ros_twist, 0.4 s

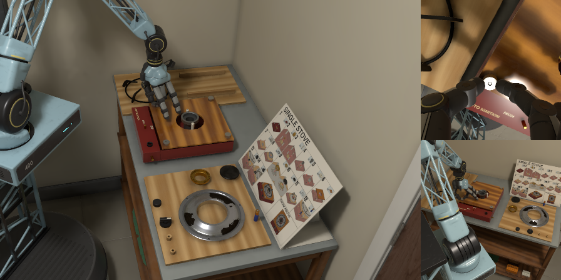R 307 535 103, 0 0 -100, 90 -43 0, 15, tips 0 -21 176, 30 112 167, 0 17 177, -30 112 167. Base. Camera 999 -851 1247, -23 72 -65, 93 37 8

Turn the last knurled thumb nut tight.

twist: {linear: {x: 0.001, y: 0.000, z: 0.013}, angular: {x: 0.00, y: -0.01, z: 0.67}}
gripper: {position: 0.020}
thumb: {thumb_x: 0.000, thumb_y: -0.019, thumb_z: 0.005}
index: {index_x: 0.000, index_y: -0.004, index_z: -0.001}
middle: {middle_x: 0.000, middle_y: 0.017, middle_z: 0.006}
ring: {ring_x: 0.000, ring_y: 0.000, ring_z: 0.000}
cmd_vel: {linear: {x: 0.000, y: 0.000}, angular: {z: 0.000}}
